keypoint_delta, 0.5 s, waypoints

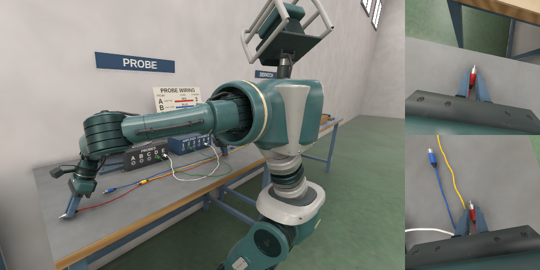R 146 411 1118, 31 92 25, 64 0 -76, 14. L -435 414 545, -33 90 -28, -68 -1 74, 14. Base. Camera 436, 0 26 97, 100 -1 0

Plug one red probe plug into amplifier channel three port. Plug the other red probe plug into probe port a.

R478417481483500504473500534 L554409557500500512475499526 B500500500
